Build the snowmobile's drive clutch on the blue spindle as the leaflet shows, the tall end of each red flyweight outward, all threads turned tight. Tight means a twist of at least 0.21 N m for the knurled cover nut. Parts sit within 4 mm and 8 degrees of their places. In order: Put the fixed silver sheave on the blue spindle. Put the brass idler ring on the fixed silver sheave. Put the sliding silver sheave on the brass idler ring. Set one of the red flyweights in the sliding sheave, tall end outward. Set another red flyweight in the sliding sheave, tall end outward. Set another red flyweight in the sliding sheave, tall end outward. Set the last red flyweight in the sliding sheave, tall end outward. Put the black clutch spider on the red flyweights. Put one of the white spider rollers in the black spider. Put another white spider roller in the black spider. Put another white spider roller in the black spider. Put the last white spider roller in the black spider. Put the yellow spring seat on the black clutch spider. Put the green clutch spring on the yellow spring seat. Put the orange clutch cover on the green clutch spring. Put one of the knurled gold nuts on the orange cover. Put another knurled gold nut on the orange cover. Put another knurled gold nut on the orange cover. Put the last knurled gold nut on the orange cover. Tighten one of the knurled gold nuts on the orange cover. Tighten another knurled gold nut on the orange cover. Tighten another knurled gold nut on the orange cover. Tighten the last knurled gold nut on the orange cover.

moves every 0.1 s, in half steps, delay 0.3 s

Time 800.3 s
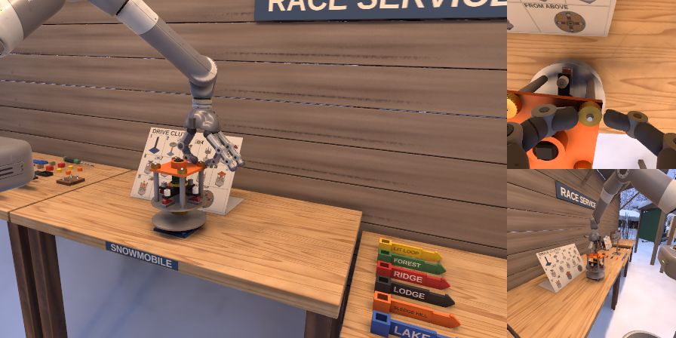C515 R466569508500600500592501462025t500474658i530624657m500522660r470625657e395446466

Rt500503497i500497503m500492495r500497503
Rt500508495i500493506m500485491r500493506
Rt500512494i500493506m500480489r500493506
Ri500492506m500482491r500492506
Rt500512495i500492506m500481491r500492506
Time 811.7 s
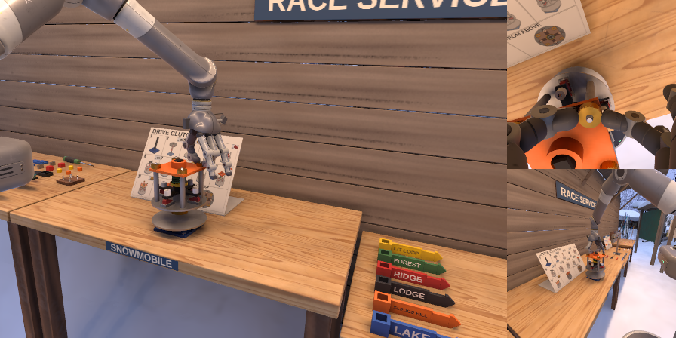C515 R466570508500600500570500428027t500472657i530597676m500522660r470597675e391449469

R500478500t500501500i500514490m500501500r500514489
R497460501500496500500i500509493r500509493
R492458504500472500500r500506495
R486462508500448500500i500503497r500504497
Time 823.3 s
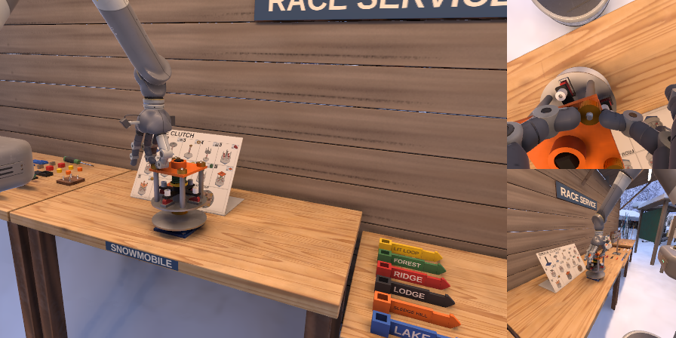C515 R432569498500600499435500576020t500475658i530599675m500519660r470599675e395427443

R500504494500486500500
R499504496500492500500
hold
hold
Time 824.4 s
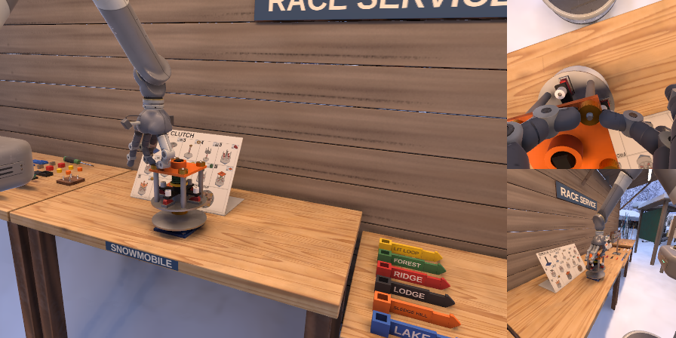C515 R432569497500600500427500568022t500475658i530599675m500520660r470599675e396427441

Rt500491501i500514491m500511500r500514491
R500496500t500496500i500515491m500507500r500515491
R500474500i500514490r500514490
R499446497t500501500i500512490r500512490
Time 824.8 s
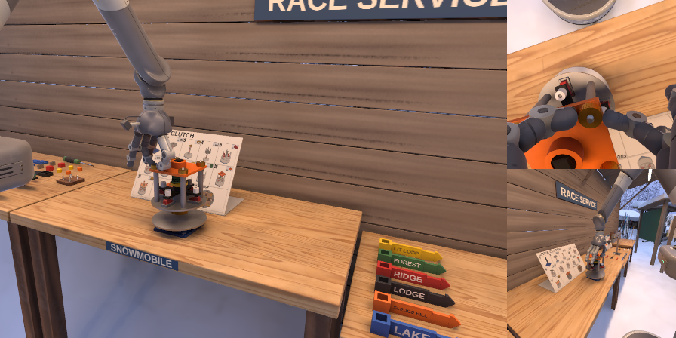C515 R432570497500600500427500568034t500469657i530603673m500526660r470603673e397427441

R488414481i500509492m500499500r500509492
R476394461i500506495r500506495
R462392441
R453402425
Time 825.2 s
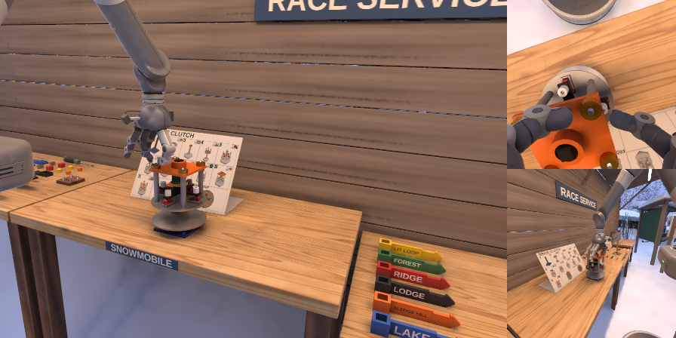C515 R432562496500600500427500568041t500467657i530620661m500531660r470620661e392422434

R444426414
R442454409
R455494430
R475526463i500501499
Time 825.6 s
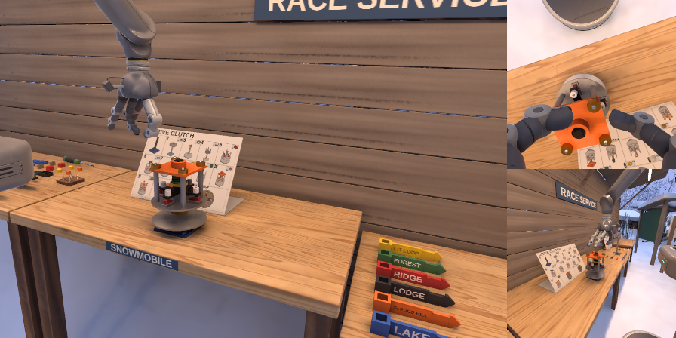C515 R423539482501600501427500568040t500467658i530624657m500530660r470624657e378412410

R491526488
R499510497
hold
hold
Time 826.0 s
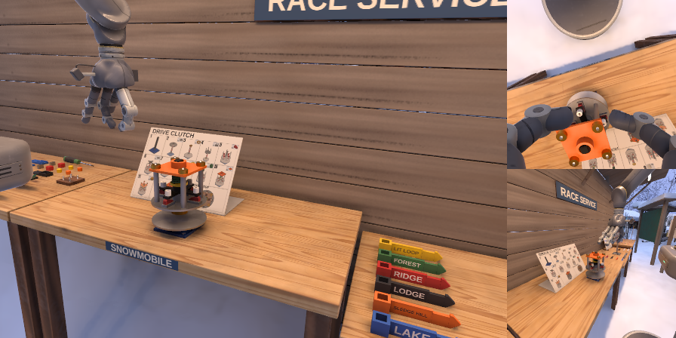C515 R415539470500600501427500568040t500467658i530624657m500530660r470624657e373411402

hold
hold
hold
hold
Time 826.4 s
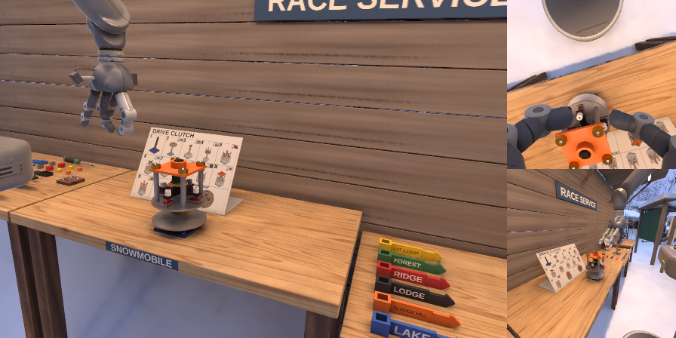C515 R415539469500600500427500568040t500467658i530625656m500530660r470624657e373411402

hold
hold
hold
hold
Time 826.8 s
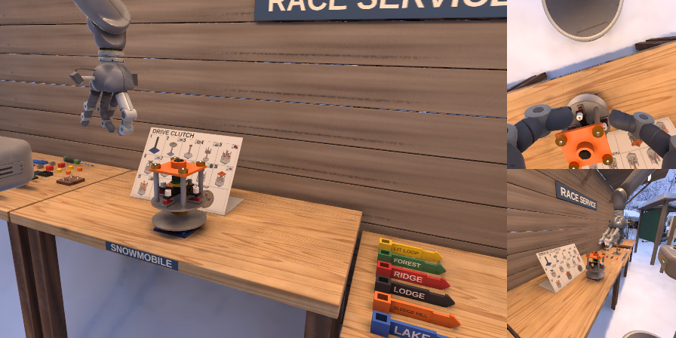C515 R415539469500600500427500568040t500467658i530625656m500530660r470624657e373411402

hold
hold
hold
hold
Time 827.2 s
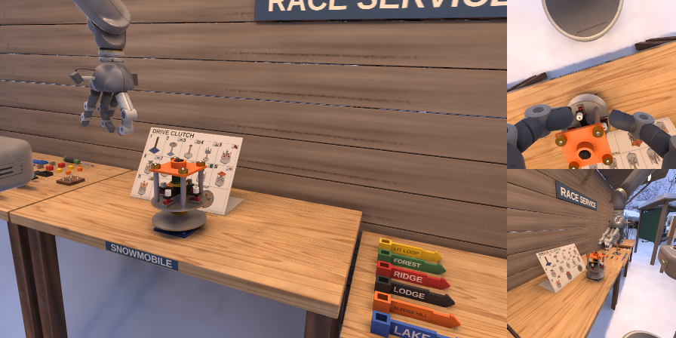C515 R415539469500600500427500568040t500467658i530625656m500530660r470624657e373411402

hold
hold
hold
hold
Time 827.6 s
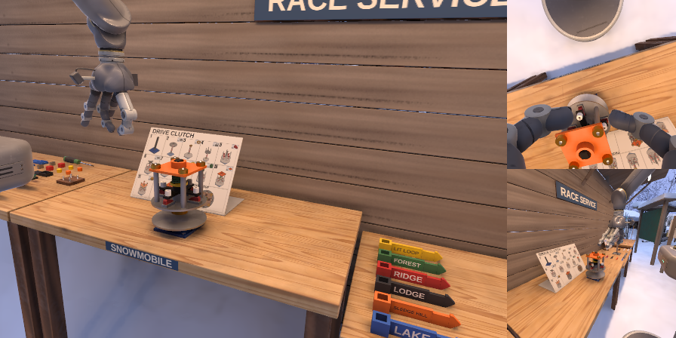C515 R415539469500600500427500568040t500467658i530625656m500530660r470624657e373411402

done
